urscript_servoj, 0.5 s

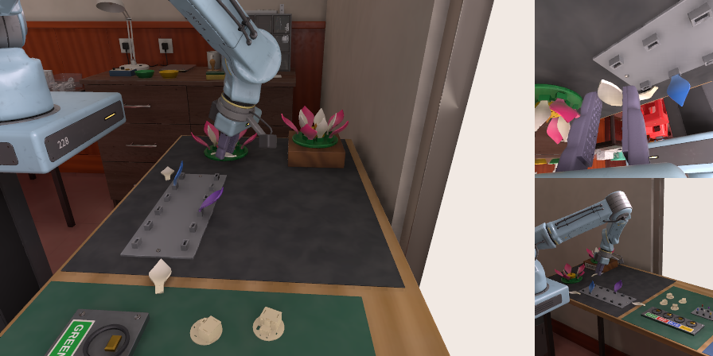R joints 40 67 54 110 -69 66 -131, 475 2 75, -33 14 -93, -41 -91 1, 21. Torso joints 569. Camera 609 -618 324, -6 90 -44, 100 7 0
servoj([0.6950, 1.1692, 0.9411, 1.9261, -1.2013, 1.1471, -2.2898])
rq_move(181)
set_torso([0.569])

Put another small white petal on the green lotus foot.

servoj([0.6333, 0.9828, 0.9291, 2.1265, -1.3060, 0.8732, -1.6402])
rq_move(209)
